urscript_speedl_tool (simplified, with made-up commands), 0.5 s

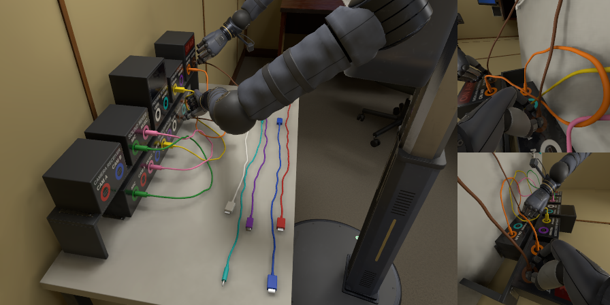R -118 505 1230, -76 62 19, -25 0 -97, 0, tips 16 37 125, 18 57 126, 7 45 63, -10 43 56, -22 42 51. L -155 619 1013, -80 59 14, -22 -6 -97, 0, tips 20 -37 124, 16 -56 126, 7 -45 63, -10 -43 56, -22 -41 51. Base. Camera 673, 0 61 79, 100 0 0

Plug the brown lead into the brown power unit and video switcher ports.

right: speedl(in_tool([0.000, 0.000, 0.000, 0.00, 0.00, 0.00]), a=5)
right: rq_move(255)
right: set_thumb([0.000, 0.000, 0.000])
right: set_index([0.000, 0.000, 0.000])
right: set_middle([0.000, 0.000, 0.000])
right: set_ring([0.000, 0.000, 0.000])
right: set_little([0.000, 0.000, 0.000])
left: speedl(in_tool([0.000, 0.001, 0.002, 0.17, 0.00, -0.10]), a=5)
left: rq_move(255)
left: set_thumb([0.000, -0.002, -0.002])
left: set_index([0.000, 0.000, 0.000])
left: set_middle([0.000, 0.000, 0.000])
left: set_ring([0.000, 0.000, 0.000])
left: set_little([0.000, 0.000, 0.000])
set_base([0.000, 0.000, 0.000])
